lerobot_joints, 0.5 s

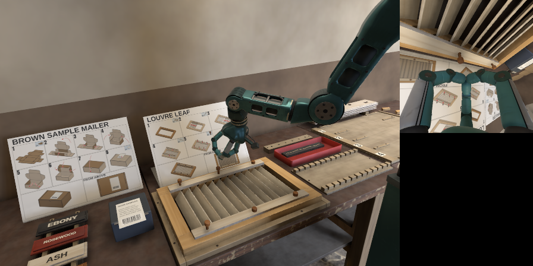R joints -53 17 82 -17 -96 -49, 367 380 923, 11 52 -84, -27 83 48, 2, tips 0 -11 136, 7 4 137, -7 4 137. Torso joints 824. Base. Camera -435 578 1369, 91 -15 -38, -19 -98 -8
{"j1.pos": -52.7, "j2.pos": 17.5, "j3.pos": 82.0, "j4.pos": -16.8, "j5.pos": -96.3, "j6.pos": -48.5, "grip.pos": 1, "thumb_x.pos": 0.0, "thumb_y.pos": -10.8, "thumb_z.pos": 136.1, "index_x.pos": 7.5, "index_y.pos": 4.3, "index_z.pos": 137.0, "middle_x.pos": -7.4, "middle_y.pos": 4.3, "middle_z.pos": 137.0, "t1.pos": 823.7, "forward.pos": 0.0, "left.pos": 0.0, "turn_left.pos": 0.0}

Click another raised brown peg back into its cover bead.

{"j1.pos": -60.2, "j2.pos": 23.6, "j3.pos": 70.3, "j4.pos": -37.1, "j5.pos": -83.4, "j6.pos": -88.9, "grip.pos": 0, "thumb_x.pos": 0.0, "thumb_y.pos": -6.8, "thumb_z.pos": 134.9, "index_x.pos": 1.2, "index_y.pos": 1.1, "index_z.pos": 134.8, "middle_x.pos": -1.0, "middle_y.pos": 1.0, "middle_z.pos": 134.8, "t1.pos": 823.7, "forward.pos": 0.0, "left.pos": 0.0, "turn_left.pos": 0.0}
